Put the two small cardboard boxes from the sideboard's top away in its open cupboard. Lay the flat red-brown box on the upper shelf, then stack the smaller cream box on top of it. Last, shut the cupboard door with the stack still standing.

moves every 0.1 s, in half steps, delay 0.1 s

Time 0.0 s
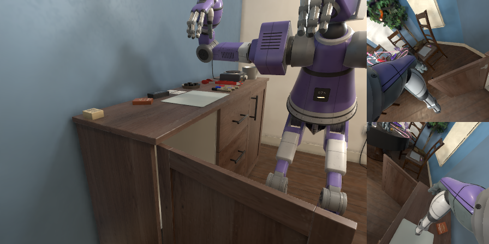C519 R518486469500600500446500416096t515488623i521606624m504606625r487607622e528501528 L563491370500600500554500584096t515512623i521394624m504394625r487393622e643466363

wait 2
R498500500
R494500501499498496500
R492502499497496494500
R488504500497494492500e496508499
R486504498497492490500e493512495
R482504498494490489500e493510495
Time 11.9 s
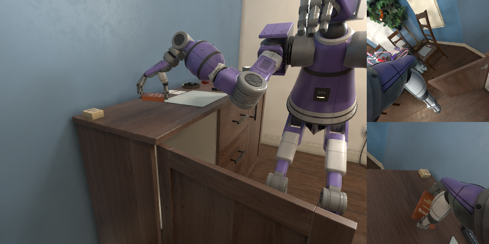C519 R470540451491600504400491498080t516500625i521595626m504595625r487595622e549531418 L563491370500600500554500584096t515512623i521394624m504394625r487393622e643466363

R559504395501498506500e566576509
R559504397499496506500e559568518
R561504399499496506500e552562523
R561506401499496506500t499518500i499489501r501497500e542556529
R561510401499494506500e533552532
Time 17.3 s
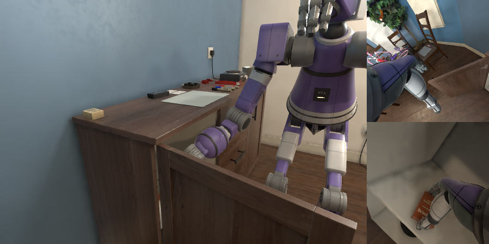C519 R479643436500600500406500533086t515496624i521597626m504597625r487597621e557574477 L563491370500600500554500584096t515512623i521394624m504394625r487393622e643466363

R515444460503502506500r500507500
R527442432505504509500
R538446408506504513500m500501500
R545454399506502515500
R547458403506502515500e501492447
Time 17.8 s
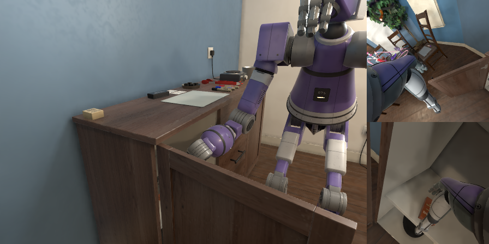C519 R485629422492600504407492535096t515488623i521605624m504605625r487606622e562575467 L563491370500600500554500584096t515512623i521394624m504394625r487393622e643466363

R552452404504500518500e486486459
R554440418500498518500e490490473
R557426430496494515500e496494482
R557414444494492513500e499498494
R549408459494490513500e502500498
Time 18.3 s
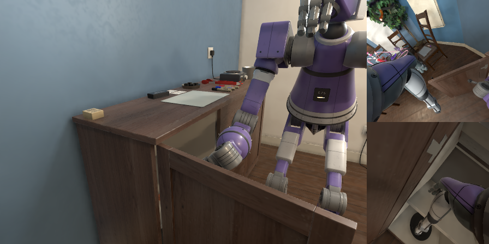C519 R497616401479598504408479534096t515488623i521605624m504606625r487606622e560573461 L563491370500600500554500584096t515512623i521394624m504394625r487393622e643466363

R548398467491488511500e506502501
R543394476489488510500e502502502
R536392483489488510500e496498499
R528388484489488508500e495496491
R518384483487488508500e497492478
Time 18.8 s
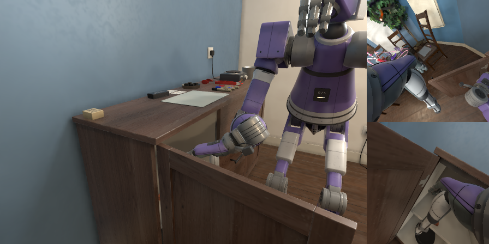C519 R508590393469595494408471527096t515488623i521605624m504606625r487606622e560573461 L563491370500600500554500584096t515512623i521394624m504394625r487393622e643466363

R508388483489490506500e490486469
R491386479489494506500e476474457
R472390475490496503500e465464450
R452400474490500501500e458456445
R435410479492504501500e455448448
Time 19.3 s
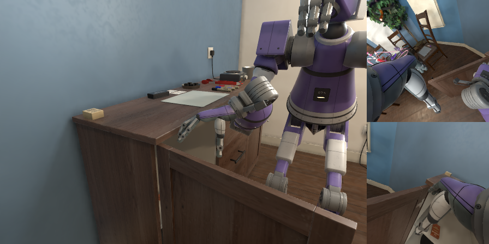C519 R508561387465592482408469524096t515488623i521605624m504606625r487606622e556568452 L563491370500600500554500584096t515512623i521394624m504394625r487393622e643466363

R418422487496508499500
R405428499497510496500
R399440514497512492500e467448462
R397450528497514490500e468450470
R400458538499514490500
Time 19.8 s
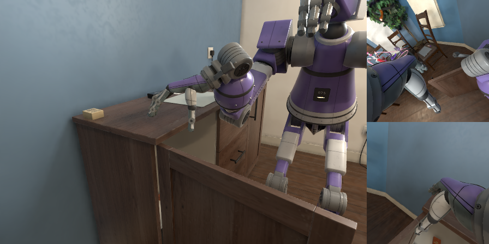C519 R487541386466592481409473531096t515488623i521605624m504606625r487606622e545554440 L563491370500600500554500584096t515512623i521394624m504394625r487393622e643466363

R400464550499516492500
R401470558497514492500
R402474566497514492500
R406480569497512492500
R409484573497512494500
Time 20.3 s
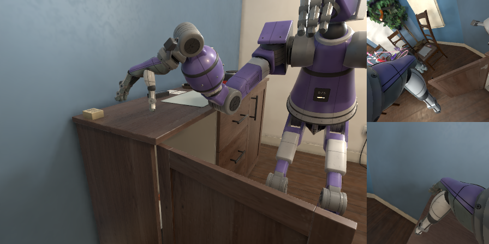C519 R461532399472595483412482543096t515488623i521605624m504606625r487606622e534541440 L563491370500600500554500584096t515512623i521394624m504394625r487393622e643466363

R410488579496512497500
R414494580494510497500
R414500584492508499500
R417504586492508501500
R419510588492508503500
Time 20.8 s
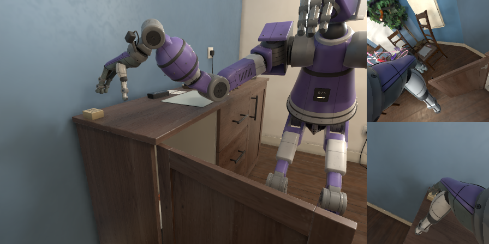C519 R437530421475595480415489552096t515488623i521605624m504606625r487606622e522531449 L563491370500600500554500584096t515512623i521394624m504394625r487393622e643466363

R423516587493506505500
R430526582493506505500
R439536573495504505500
R458542550497502504500
R477542527499502504500
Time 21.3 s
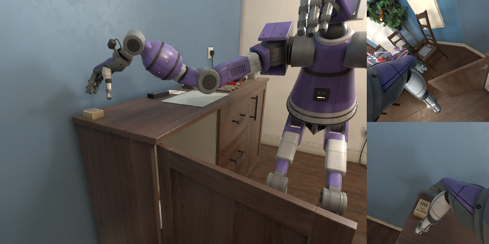C519 R420535439472593476418491557096t515488623i521605624m504606625r487606622e518527458 L563491370500600500554500584096t515512623i521394624m504394625r487393622e643466363

R491528511
hold
hold
hold
hold
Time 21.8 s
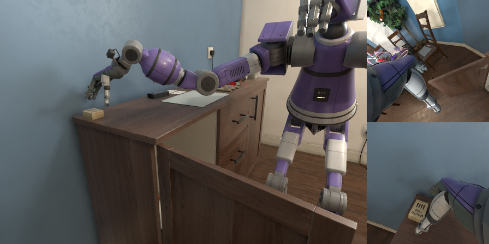C519 R417540443470592475419490557096t515488623i521605624m504606625r487606622e518530461 L563491370500600500554500584096t515512623i521394624m504394625r487393622e643466363

hold
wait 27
R493516495500498500500t500506501i500496501m500498500r501498500
R487530490500496500500t500510501i500493501m500495500r501495500
R484542486500496500500t500509501i500493501m500495500r500495500
R486542486498496500500t500507500i500495500m500495500r500495500
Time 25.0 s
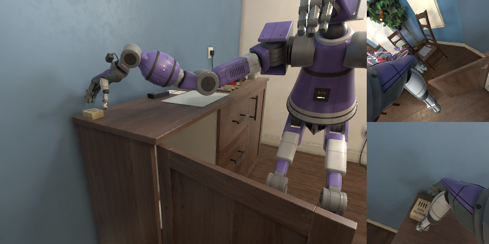C519 R416544442471592475418490556090t515496624i521599626m504602625r488603622e518529461 L563491370500600500554500584096t515512623i521394624m504394625r487393622e643466363

R488538485t500506500i500496500m500495500r500495500
R488530489t500506500i500496500m500495500r500495500
R493518493t500507500i500496500m500495500r500495500
Rt500507500i501496500m500495500r500495500
Rt500506500i501496500m500495500r500495500
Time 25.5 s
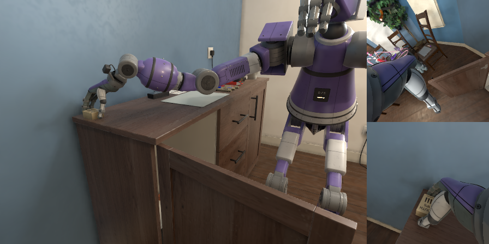C519 R413552439471592474417490555073t515505624i520593626m504595625r488595621e518528460 L563491370500600500554500584096t515512623i521394624m504394625r487393622e643466363

Rt500505500i500496500m500495500r500495500
Rt500505500i500496500m500495500r500495500
Rt500504500i500496500m500495500r500495500
Rt500504500i500496500m500495500r500495500
Rt500499500i500501500m500495500r500495500
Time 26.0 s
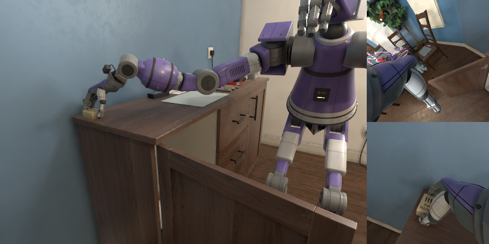C519 R413552439471592474417490555060t515512624i521587625m504587625r488587621e518529460 L563491370500600500554500584096t515512623i521394624m504394625r487393622e643466363

Ri500501500m500495500r500495500
Rt500506500i500497500m500499500
Rt500514499i500492500m500499500r500498500
Rt500521498i500490500m500498500
Rt500518498r500498500
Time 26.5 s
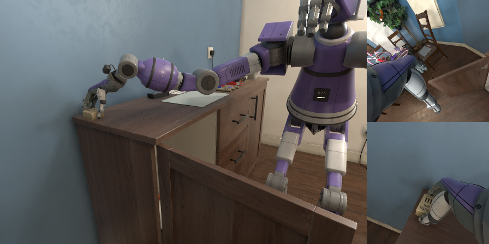C519 R413552439471592474417490555058t516512624i521586626m504585625r488583622e518529460 L563491370500600500554500584096t515512623i521394624m504394625r487393622e643466363

Rt500518497i499490499m500494499
Ri499489499
hold
R500498500t500517498
R505480495
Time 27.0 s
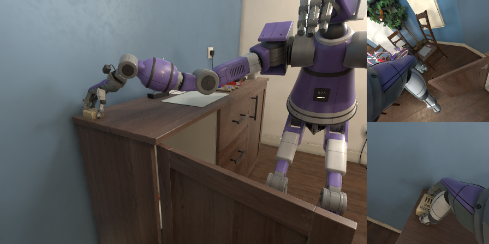C519 R413552439471592474417490555056t516514624i521585625m504585625r487584622e518529460 L563491370500600500554500584096t515512623i521394624m504394625r487393622e643466363

R514460484502498500500
R531448461504496497500
R547450443505494495500
R561458429505490495500e514512470
R570468422505488493500e518516471
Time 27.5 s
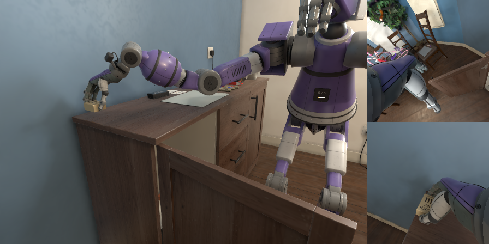C519 R420542431474593475415490552056t515513624i521585625m504584625r487584622e519528456 L563491370500600500554500584096t515512623i521394624m504394625r487393622e643466363

R576480419505488493500
R582486418505488493500
R584492422505486495500
R587494424505484495500
R587500430506484497500
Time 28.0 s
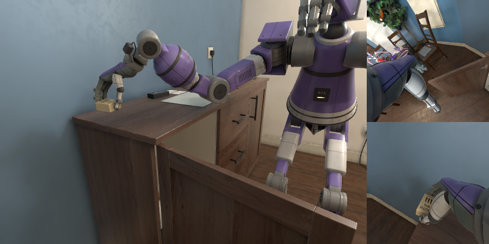C519 R441537410480595477410491542056t515513624i521585625m504584625r487584622e525534447 L563491370500600500554500584096t515512623i521394624m504394625r487393622e643466363

R592504433506482497500
R595508441504482497500
R602510446504480499500
R601514454502478500500
R604518460502476500500
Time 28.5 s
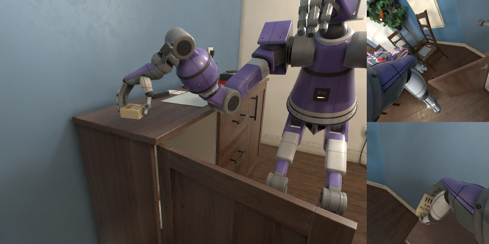C519 R465538395484596478404490527056t515513624i521585625m504584625r487584622e534543441 L563491370500600500554500584096t515512623i521394624m504394625r487393622e643466363

R605526470500476500500t499518497i500490500
R608532475500474500500
R603540484500474500500e545556522
R602548490500474498500e547556532
R593562502501476496500
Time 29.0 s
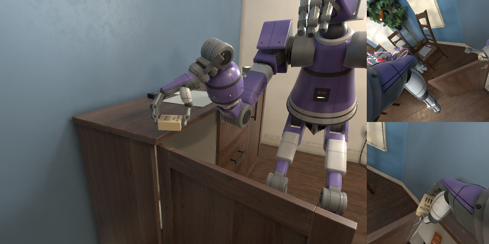C519 R492546388488596474401489505056t515513624i521585625m504584625r487584622e546557442 L563491370500600500554500584096t515512623i521394624m504394625r487393622e643466363

R584574509501476494500e542556555
R567586517503480490500e530550571
R550598524502484488500e530544575
R530602528504490487500
R514606532504494487500
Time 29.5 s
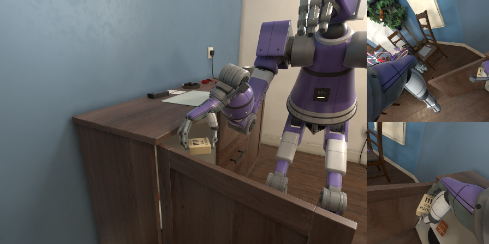C519 R510567392499597475401496488056t515513624i521585625m504584625r487584622e557570457 L563491370500600500554500584096t515512623i521394624m504394625r487393622e643466363

R503606534502498488500
R495612535501500490500
R487610536
R483608537498504498500
R475602540494508503500
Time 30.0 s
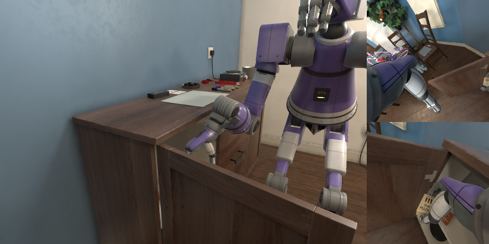C519 R510594400507597476401504486056t515513624i521585625m504584625r487584622e566577473 L563491370500600500554500584096t515512623i521394624m504394625r487393622e643466363

R470600544493512505500e528508555
R462592549493514507500
R453588557491518509500
R448572564491522509500e509498539
R443564572491526509500t501518498e505496534
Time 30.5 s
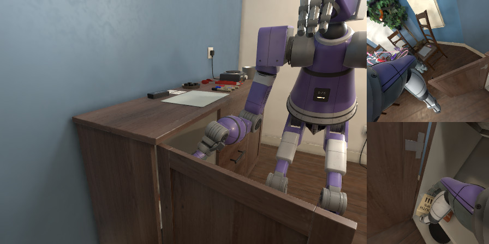C519 R500619412500595469400499498056t514513624i521585625m504584625r487584622e573579485 L563491370500600500554500584096t515512623i521394624m504394625r487393622e643466363

R434552580493528511500e505498522
R436546579495530511500e504500512
R439540575495528509500e495498511
R446538566497524508500e492498503
R460540550499518506500e495498495
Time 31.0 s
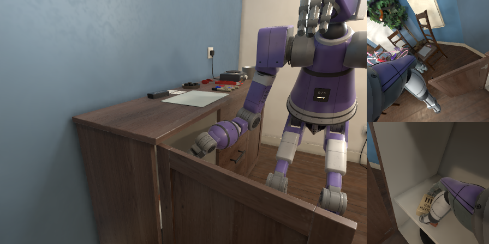C519 R484631432485593466403492522056t515513624i521585625m504584625r487584622e573578491 L563491370500600500554500584096t515512623i521394624m504394625r487393622e643466363

R476536530499512504500
R489522512
hold
R500500500500502500500
hold
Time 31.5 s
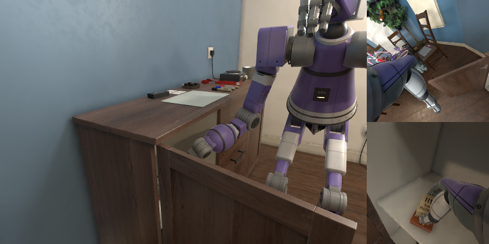C519 R479637437480592467405490529056t515513625i521585625m504584625r487584622e572578490 L563491370500600500554500584096t515512623i521394624m504394625r487393622e643466363

hold
R502504498500502500500
R501508496500504500500
R501510496500504500500
R502510498
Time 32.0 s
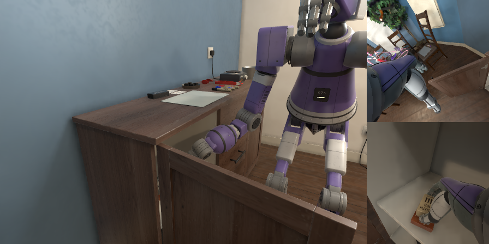C519 R479638437479592467406490531056t515513625i521585625m504584625r487584622e573579488 L563491370500600500554500584096t515512623i521394624m504394625r487393622e643466363

R500510500
R500508500
R500500500
hold
hold
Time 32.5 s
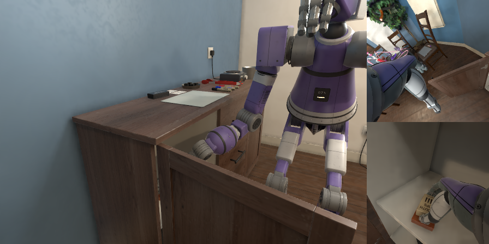C519 R480639437479592467406490532056t515513625i521585625m504584625r487584622e573579487 L563491370500600500554500584096t515512623i521394624m504394625r487393622e643466363

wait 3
R500500500t501513499i500493500m500497500
R500498500t500505500i500498500m500499500r500499500
Rt500499500i500501500m500501500r500501500
R500498500t500499500i500501500m500501500r500502500
R500496500t500499500i500502500m500502500r500502500
R500494498t500498500i500502500m500503500r500503500
R501480490502502502500t500493500i500506500m500506500r500506500e494498503
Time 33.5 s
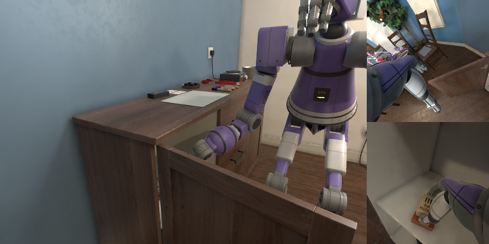C519 R480638437479592467406490532061t515511625i521587625m504586625r487585622e573579487 L563491370500600500554500584096t515512623i521394624m504394625r487393622e643466363

R501464476506504501500t500487500i500510500m500510500r500511500e486496500
R505458445514506500500e479498466
R508462412520508499500i500503500m500504500e469496434
R515468389526510500500e460490411
R521472386527510502500e451480406
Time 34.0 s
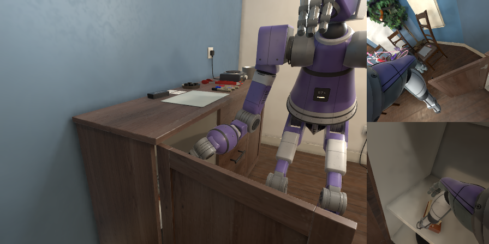C519 R481631426477594476407487535084t515498625i521597626m504596625r487596622e569578481 L563491370500600500554500584096t515512623i521394624m504394625r487393622e643466363

R533464389527506502500e459476409
R543452399523504503500e469474421
R557436426517498504500
R564420453509492505500
R569408476503486504500
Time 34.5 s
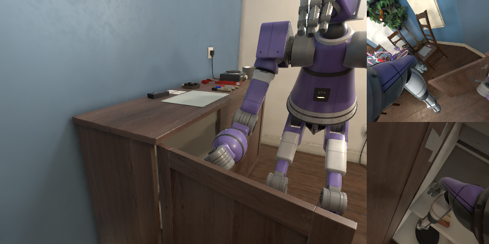C519 R489620402473596497410476536084t515497625i521596626m504596625r487597622e561573461 L563491370500600500554500584096t515512623i521394624m504394625r487393622e643466363

R564406493499484504500
R561400500495484505500
R555396505495484505500
R546392500493484505500
R535390491493484507500
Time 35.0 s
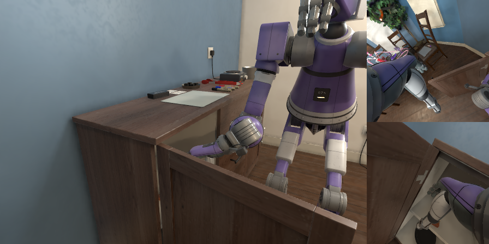C519 R506594398470595492407472524084t515497625i521596626m504596625r487597622e567576466 L563491370500600500554500584096t515512623i521394624m504394625r487393622e643466363

R519390477495486507500
R505390463497490506500e468476446 L499502496
R483398452499494504500 L495512478504502499500
R465404448501498504500 L490526459510506499500
R445410451502502502500 L484544440514510496500
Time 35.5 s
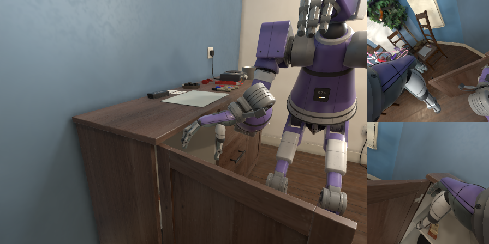C519 R509567391465593485407468516084t515497625i521596626m504596625r487597622e562572457 L563492369500600501554499584096t515512623i521394624m504394625r487393622e643467362

R428416459504506499500 L475558431514510496500
R412426478505510495500 L464572428512510496500
R401436497505512493500e440430456 L459582433510510497500
R396446520505514491500e438434476 L455588439506508497500
R396452536505514489500e440438490 L456592445506508497500
